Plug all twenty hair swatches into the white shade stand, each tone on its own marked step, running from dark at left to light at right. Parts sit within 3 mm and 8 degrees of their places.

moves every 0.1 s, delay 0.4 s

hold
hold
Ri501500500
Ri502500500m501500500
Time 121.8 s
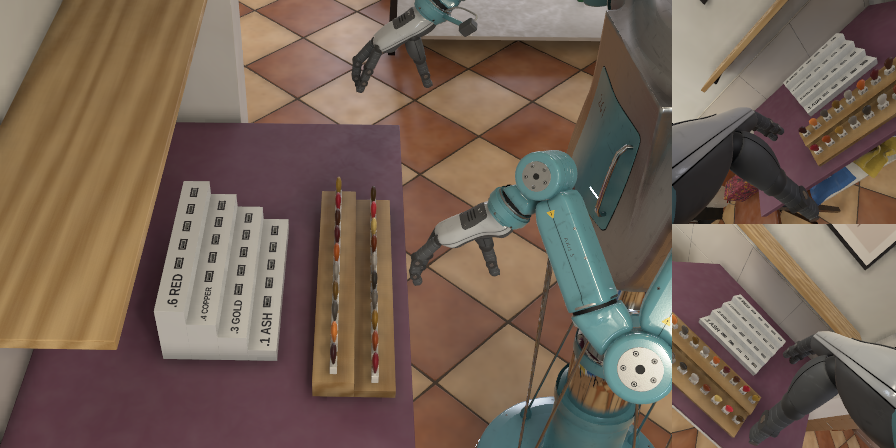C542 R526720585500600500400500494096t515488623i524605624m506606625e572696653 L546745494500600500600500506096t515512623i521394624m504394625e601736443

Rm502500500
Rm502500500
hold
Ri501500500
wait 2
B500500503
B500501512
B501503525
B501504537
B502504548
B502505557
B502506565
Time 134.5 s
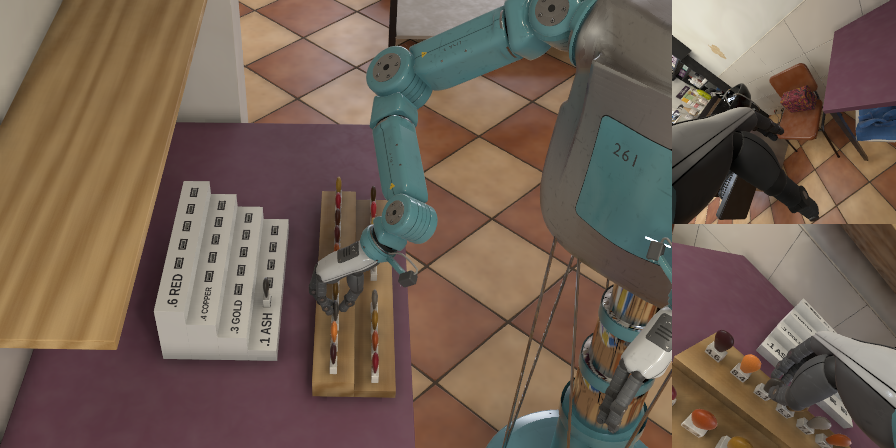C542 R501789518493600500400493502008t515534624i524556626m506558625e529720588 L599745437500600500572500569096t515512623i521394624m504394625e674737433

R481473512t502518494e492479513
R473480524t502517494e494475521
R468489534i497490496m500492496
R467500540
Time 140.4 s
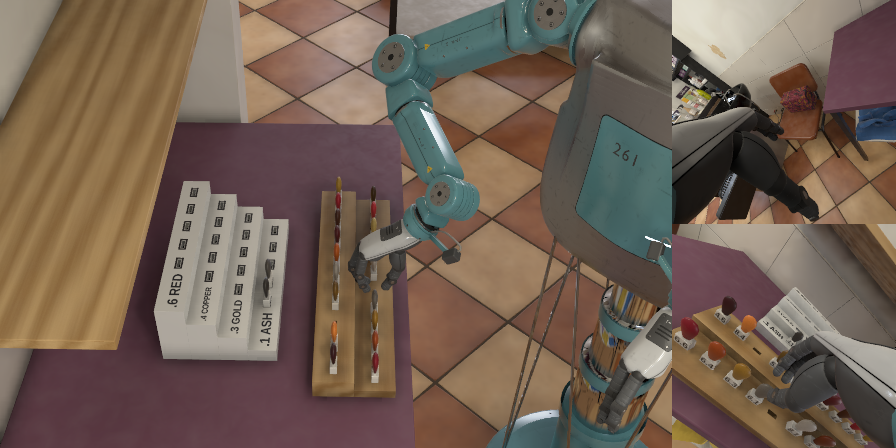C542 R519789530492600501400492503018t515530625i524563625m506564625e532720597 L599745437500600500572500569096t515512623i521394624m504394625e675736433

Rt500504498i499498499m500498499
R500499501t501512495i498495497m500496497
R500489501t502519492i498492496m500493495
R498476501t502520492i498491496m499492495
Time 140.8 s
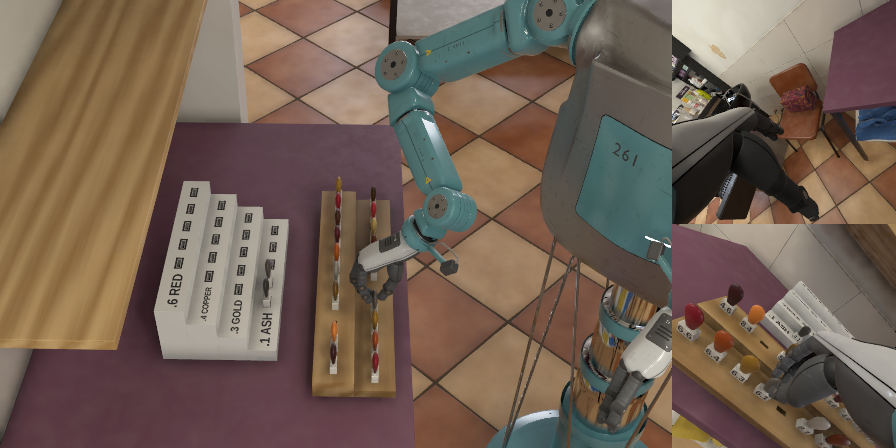C542 R519794530493600501400493502008t515536625i524558626m506559626e533722596 L599745437500600500572500569096t515512623i521394624m504394625e675736433

R494463503m499491496e490480508
R489456508e489472513
R480457514e491467519
R472463520i498490497
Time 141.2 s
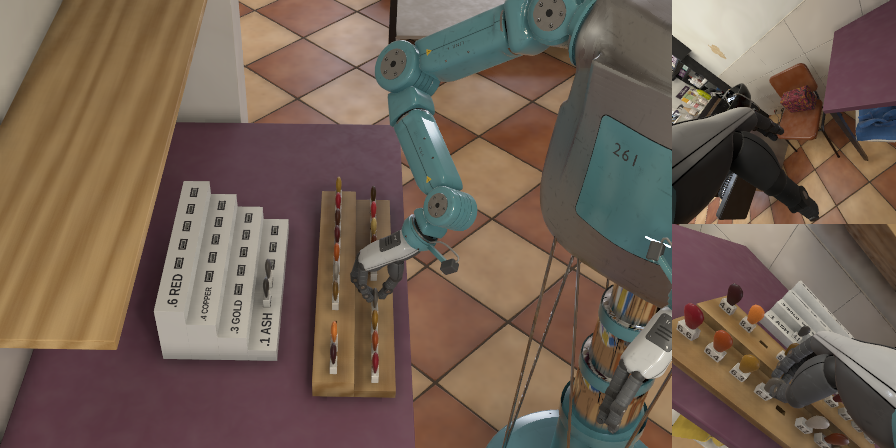C542 R519793530493600501400493502006t515537624i524557625m507558625e533721597 L599745437500600500572500569096t515512623i521394624m504394625e675736433

R465475525
R460486528500500501500
R457498529
R456507528
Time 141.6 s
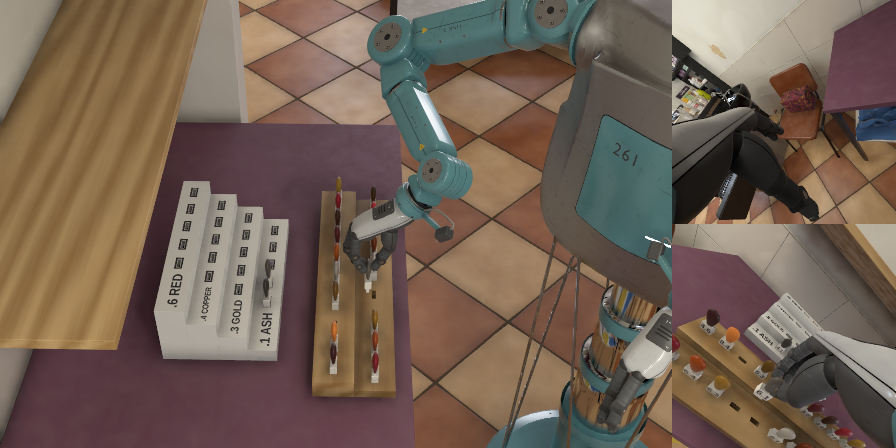C542 R516778532493600500400493502005t515538624i524557625m506558625e529711602 L599745437500600500572500569096t515512623i521394624m504394625e675736433

R456514527
R458519525
R461522522
R464523518
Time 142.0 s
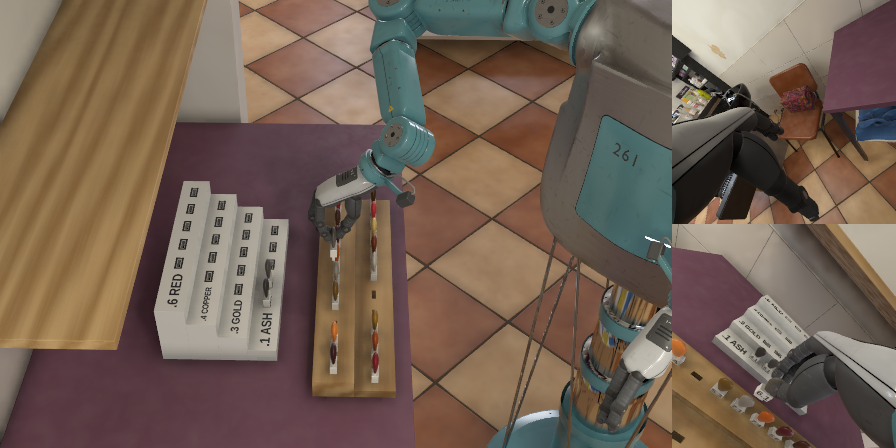C542 R498769544493600501400493502005t515538624i524557626m506558625e530697612 L599745437500600500572500569096t515512623i521394624m504394625e675737433

R470521513500500501500
R479517508
R489509504
hold
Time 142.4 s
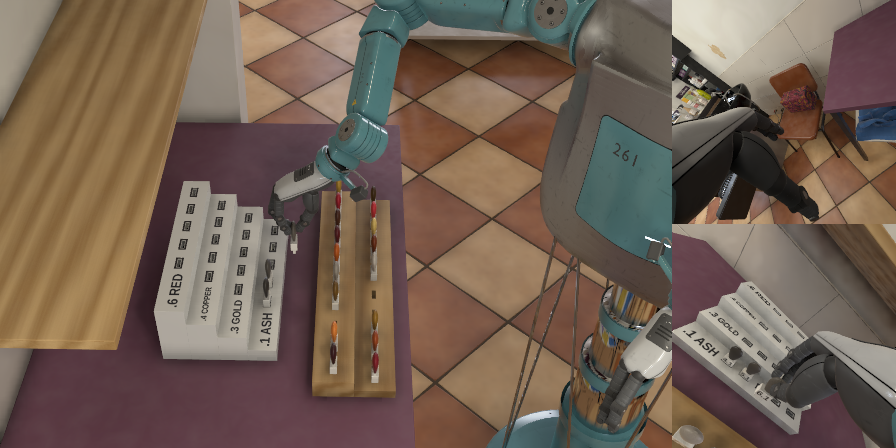C542 R482776554493600501400493502005t515538624i524557626m506558625e531695615 L599745437500600500572500569096t515512623i521394624m504394625e675737433

hold
hold
R500508500498502500500
R500516500497504500500
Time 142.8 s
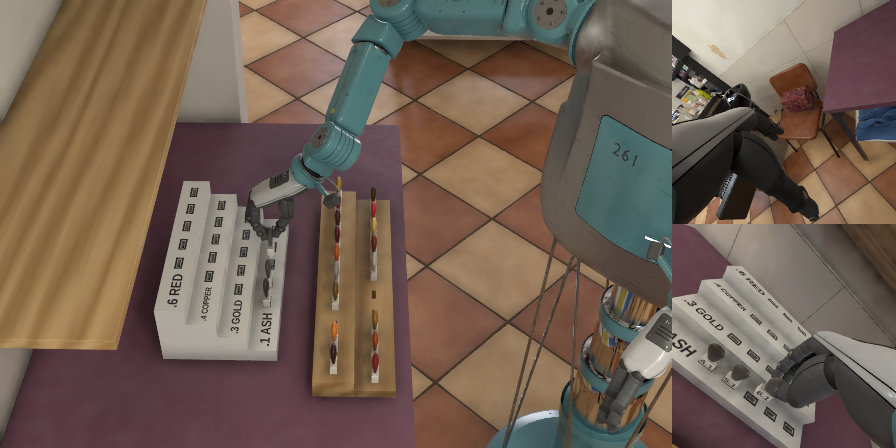C542 R471784559492600501400492502005t515538624i524557626m506558625e531699612 L599745437500600500572500569096t515512623i521394624m504394625e674737433

R500518499
R500514499
hold
hold
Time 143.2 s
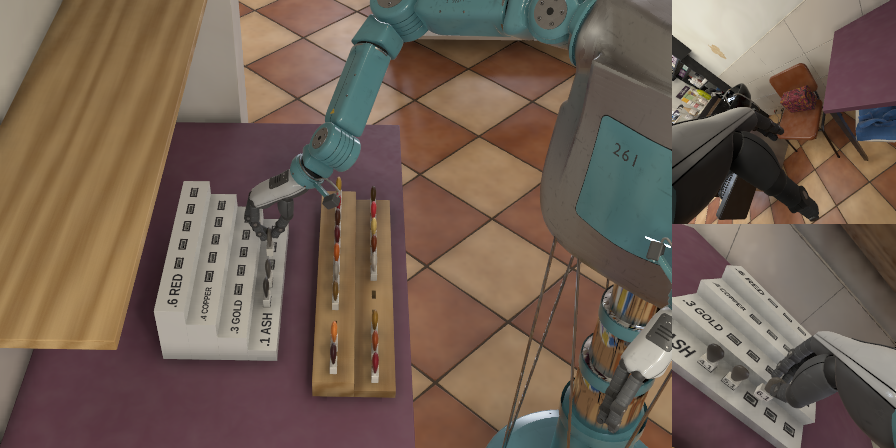C542 R471784559492600500400492503005t515538624i524557626m506558625e531700612 L599745437500600500572500569096t515512623i521394624m504394625e674737433

R500502500
hold
hold
R501505501t502520492i498489495m500490495
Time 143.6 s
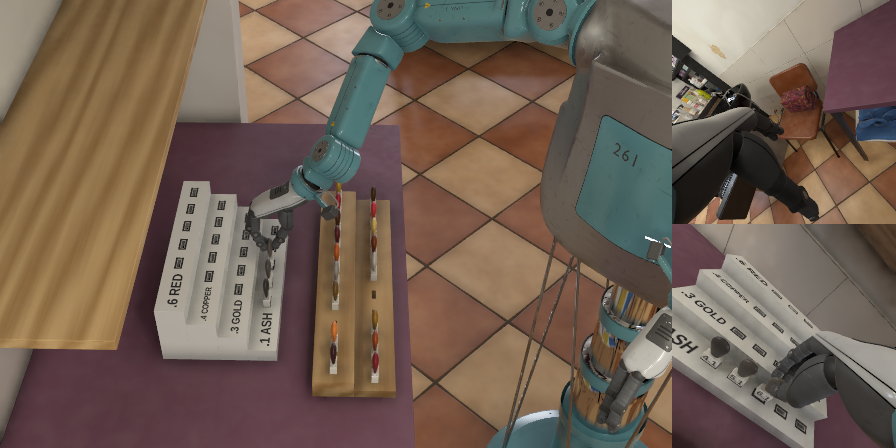C542 R471790559492600498401492506005t515538624i524557626m506558625e531703610 L599745437500600500572500569096t515512623i521394624m504394625e674737433

R502509502499500499500e499501498
R502512502e499502497
R502513502m499491496
R502511501
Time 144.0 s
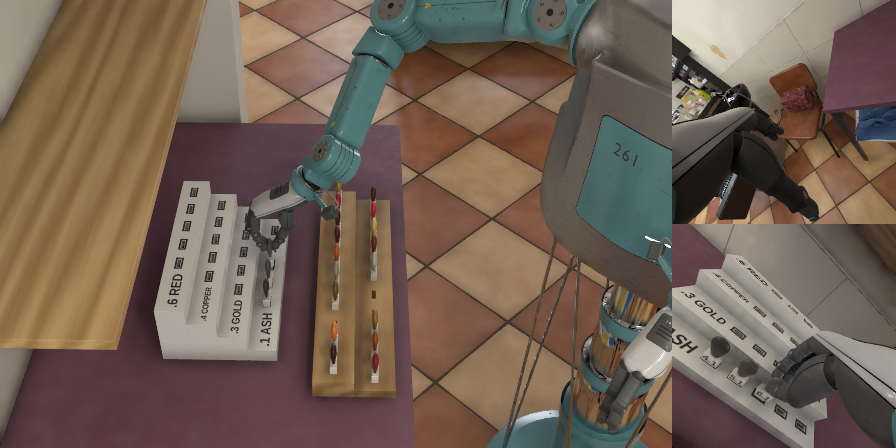C542 R471790559492600498401492506005t515538624i524557626m506558625e531703610 L599745437500600500572500569096t515512623i521394624m504394625e675737433

hold
hold
R501506501t502515495i498492497m499493497
R500504500t501505498i499497499m500497499
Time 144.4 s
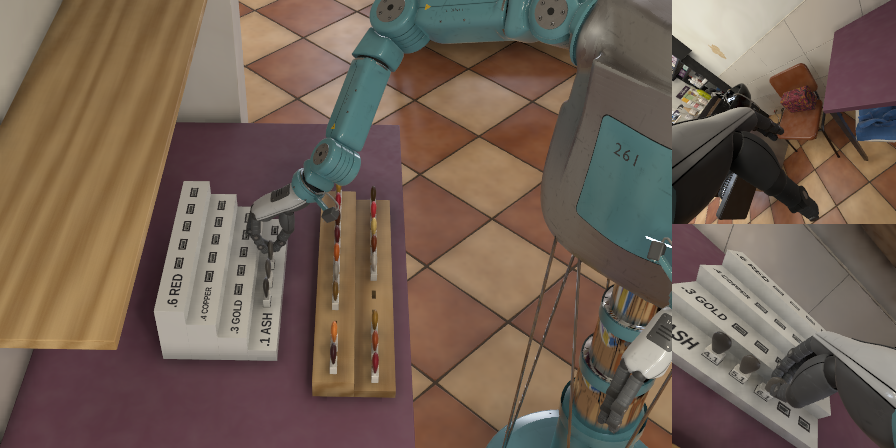C542 R471792559492600497400492506005t515538624i524557625m507558625e530704610 L600745437500600500572500569096t515512623i521394624m504394625e675736433

R500503500t500499500i500501500m500501500
R500500500t500499500i500501500
R501490500t500499500i500502500m500502500
R502478498t500498500i500502500m500502500
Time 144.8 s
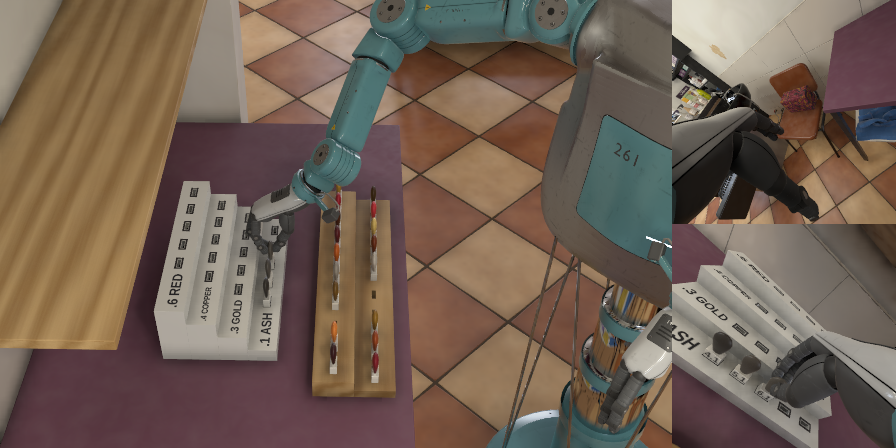C542 R471792559492600497400492506005t515538624i524557625m506558625e530704609 L600745437500600500572500569096t515512623i521394624m504394625e675737433

R511470491t500497500i500503500m500503500
R523472482501499500500t500495500i500503500m500502500
R534481475502498500500
R541491472502498500500m500501500
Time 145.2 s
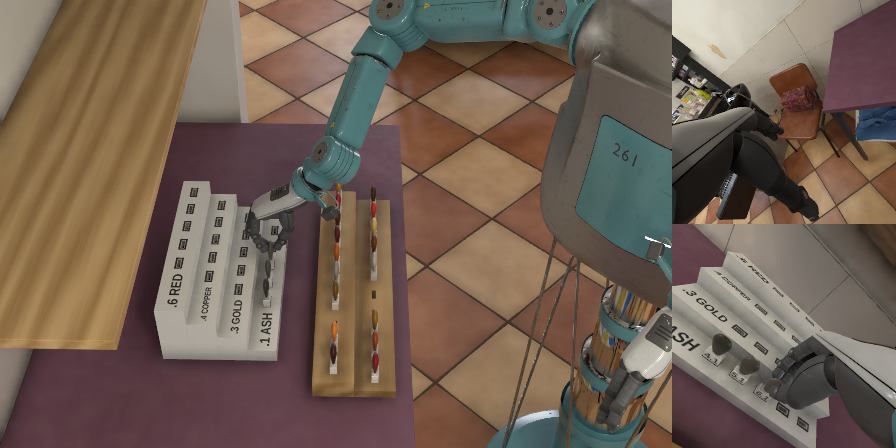C542 R471790559493600497400493506009t515536624i524559625m506560625e530703610 L599745437500600500572500569096t515512623i521394624m504394625e675737433

R546500474i500501500
R545504478501499499500
R538505485501499499500
R528504491
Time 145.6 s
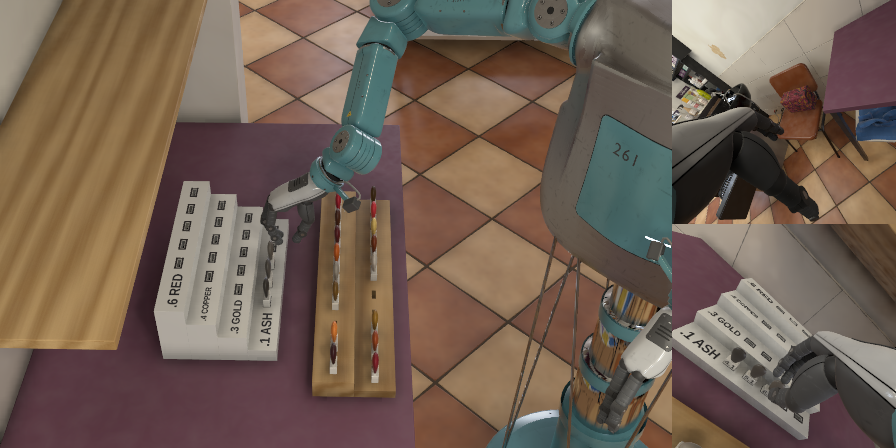C542 R482780551492600499400492504016t515531624i524562625m506562625e530699612 L599745437500600500572500569096t515512623i521394624m504394625e675736433

R516503497
hold
hold
hold
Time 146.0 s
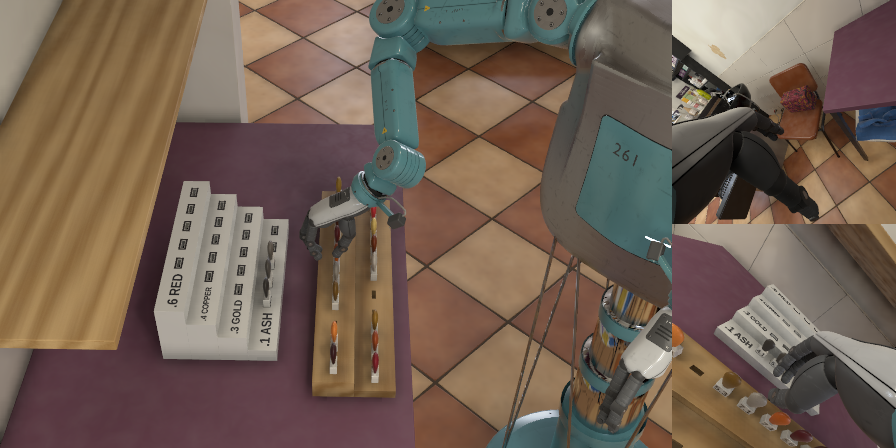C542 R499781543493600500400493503017t515531624i524563625m506563625e531704609 L599745437500600500572500569096t515512623i521394624m504394625e675736433

hold
R500509500e499502496
R500518500t500501500i500498500m500498500
R500519499t500504500i500496500m500496500
R500514500i500496500
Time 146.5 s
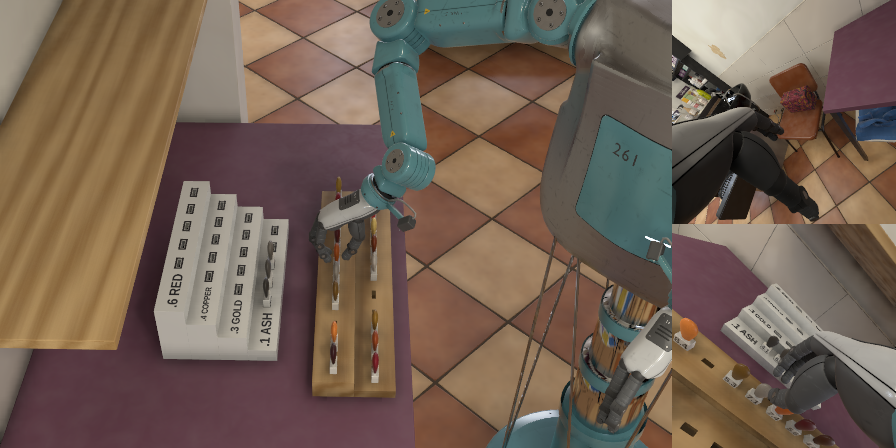C542 R502782542493600500400493503017t515531624i524563625m506563625e531706609 L599745437500600500572500569096t515512623i521394624m504394625e675736433

R500507500i500495500m500496500
Rt500503500i500495500m500496500
Rt500503500i500495500m500496500
R500499500t500498500i500500499m500495500
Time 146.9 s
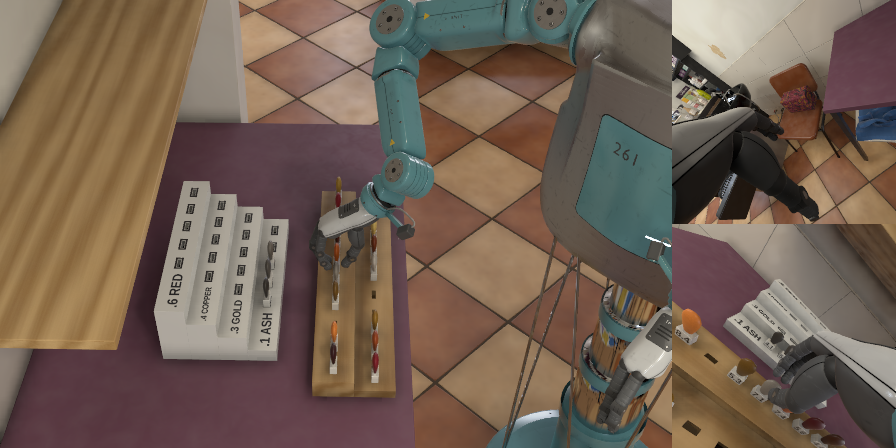C542 R501787542493600500400493503015t515532624i524561625m506562625e531708607 L599745437500600500572500569096t515512623i521394624m504394625e675736433

R500490500t501506498i499497499m500498499
R498480501t502514495i499494497m499496497
R490473506t502521493i498491497m499494496
R481473513t502519493
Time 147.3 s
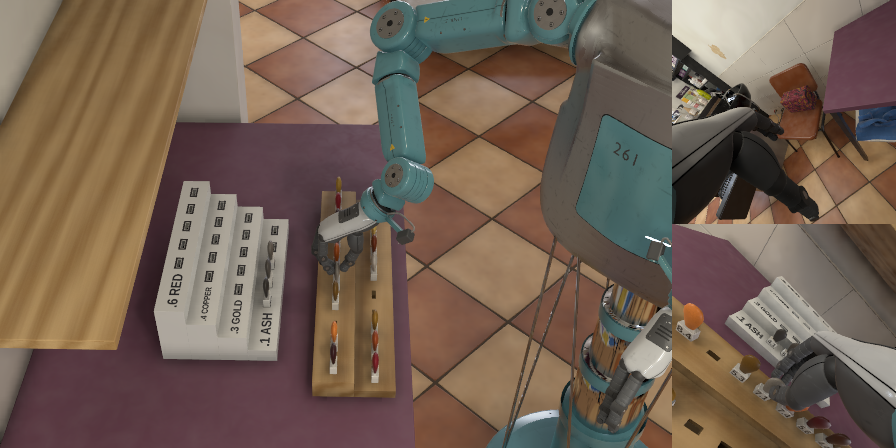C542 R501789542493600500400493503008t515534624i524557626m507558625e531709607 L599745437500600500572500569096t515512623i521394624m504394625e675736433

R473480524m500493497
R468489533t502517494i498490497
R466501539500500501500i498490496m500492496
R467509540
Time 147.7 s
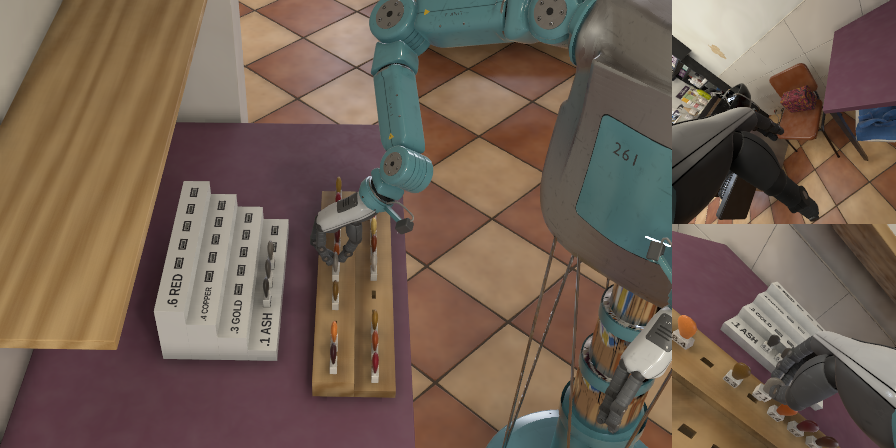C542 R500782543493600500400493503005t515536624i524556625m506556625e531705609 L599745437500600500572500569096t515512623i521394624m504394625e675736433

R468514537
R468515533
R471513524
R477508515
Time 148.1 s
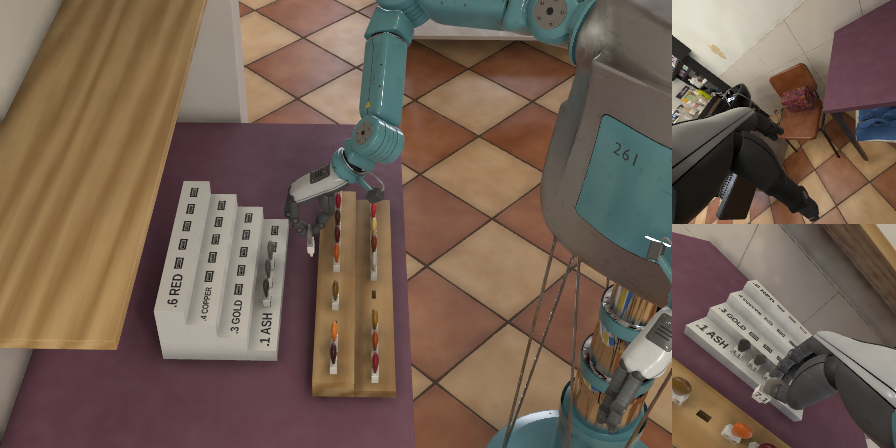C542 R487777556493600500400493503005t515537624i524556626m507557625e532694616 L599745437500600500572500569096t515512623i521394624m504394625e675736433

R487503506
hold
R500500499
hold
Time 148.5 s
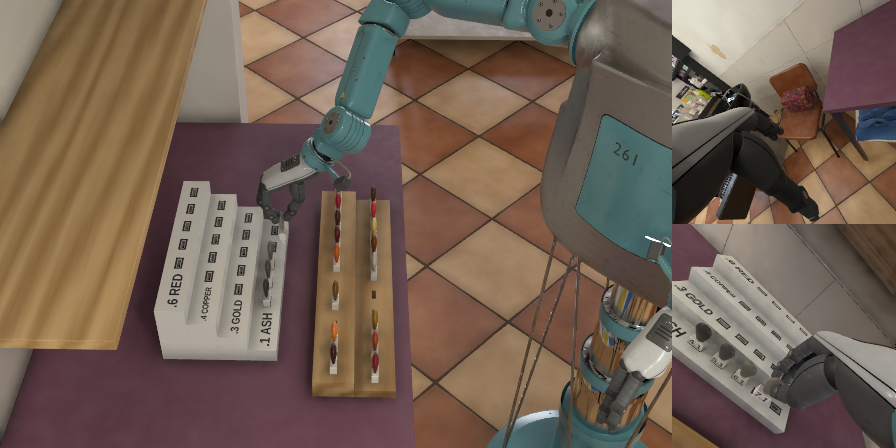C542 R474783569493600500400493503005t515537624i524556625m507556625e533692618 L599745437500600500572500569096t515512623i521394624m504394625e675736433

R500502500500500501500
R500508500499501503500
R500515501498503504500
R500517501498503503500
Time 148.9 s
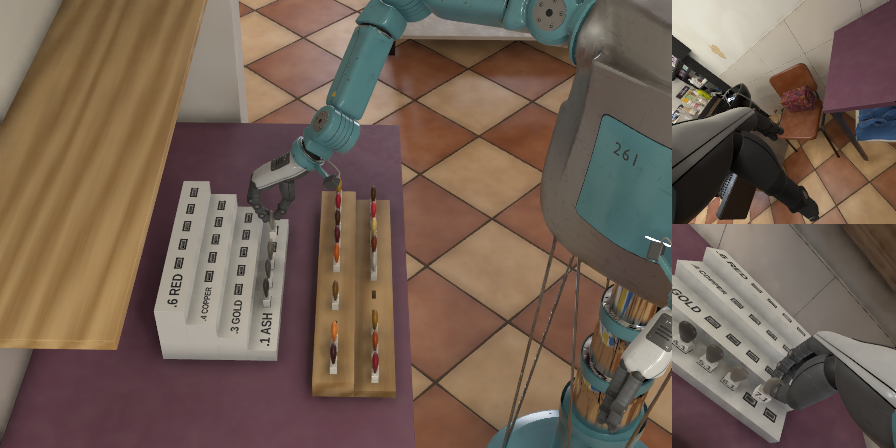C542 R471784571492600500400492503005t515537624i524556625m507556625e533693618 L599745437500600500572500569096t515512623i521394624m504394625e675736433

R500514500
R500508500
hold
hold
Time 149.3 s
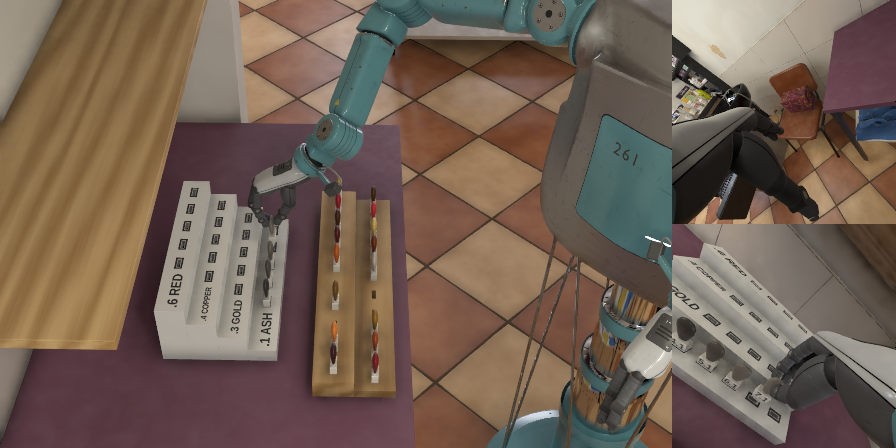C542 R471788571488599499401488505005t515537624i524556625m507556625e533695617 L599745437500600500572500569096t515512623i521394624m504394625e675736433

hold
R502507501500499500500t502519493i498490496
R503511501500499501500m499491496
R503514502
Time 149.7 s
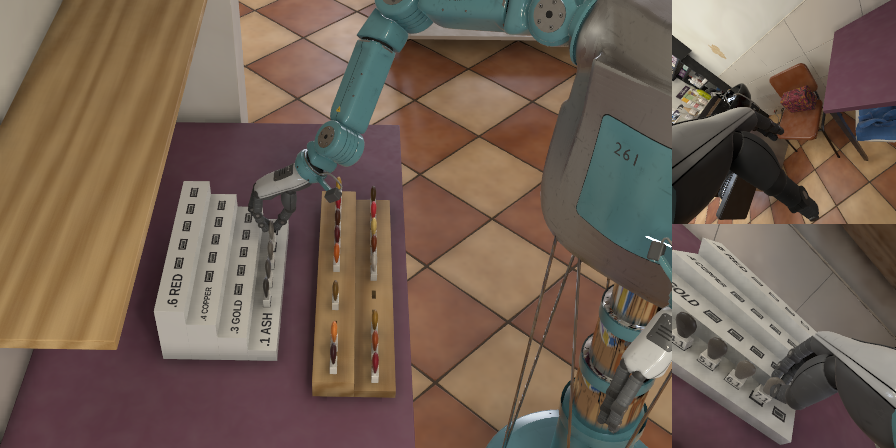C542 R470790571487599498401488506005t515537624i524556625m507556625e533698616 L600745437500600500572500569096t515512623i521394624m504394625e675736433

R502514502500500500500
R502513502
hold
hold
R501507501t501510497i499494498m499495498
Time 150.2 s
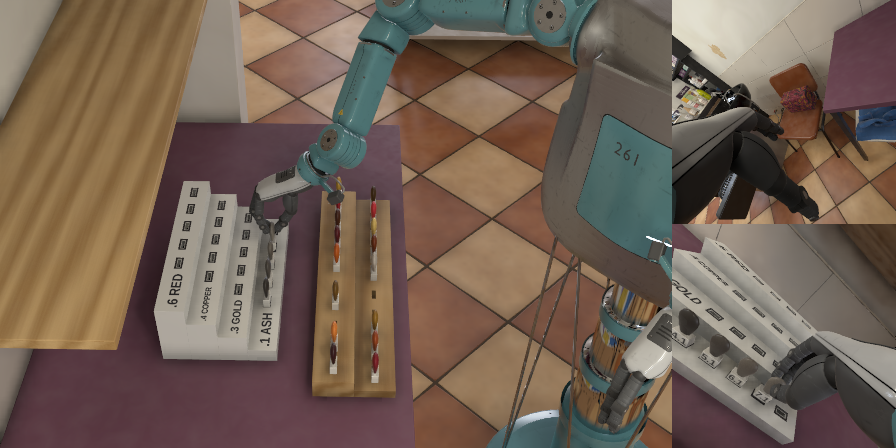C542 R471791571486599498401486505005t515537624i524556625m507557625e533699616 L600745437500600500572500569096t515512623i521394624m504394625e675736433

R500504500t500499500i500499500m500499500
R500503500i500501500m500501500
R500500500t500498500i500502500m500502500
R500490499t500499500i500502500m500502500
